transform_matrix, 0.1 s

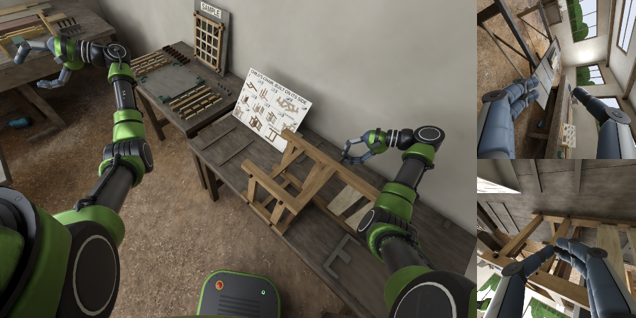R 623 -351 1055, -5 54 -84, -59 -69 -41, 3, tips 0 -10 145, 12 8 146, -12 11 147. L 565 687 1363, -54 80 -26, 14 39 91, 51, tips 0 35 145, 12 -34 146, -12 -34 147. Base. Head 8 55. Camera 107 10 1701, 56 8 -82, 14 -99 0
right matrix: 0.806 -0.590 -0.048 0.623 -0.475 -0.694 0.541 -0.351 -0.352 -0.413 -0.840 1.055; gripper: 0.003; thumb: 0.000 -0.010 0.145; index: 0.012 0.008 0.146; middle: -0.012 0.011 0.147
left matrix: -0.828 0.137 -0.543 0.565 -0.460 0.387 0.799 0.687 0.320 0.912 -0.257 1.363; gripper: 0.051; thumb: 0.000 0.035 0.145; index: 0.012 -0.034 0.146; middle: -0.012 -0.034 0.147
base: 0.000 0.000 0.000
head: 0.139 0.961

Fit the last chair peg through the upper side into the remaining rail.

right matrix: 0.845 -0.522 -0.119 0.627 -0.338 -0.693 0.637 -0.312 -0.414 -0.498 -0.762 1.066; gripper: 0.000; thumb: 0.000 -0.005 0.143; index: 0.012 0.004 0.145; middle: -0.012 0.004 0.145
left matrix: -0.829 0.136 -0.543 0.565 -0.461 0.386 0.799 0.687 0.318 0.912 -0.257 1.363; gripper: 0.052; thumb: 0.000 0.035 0.146; index: 0.012 -0.034 0.147
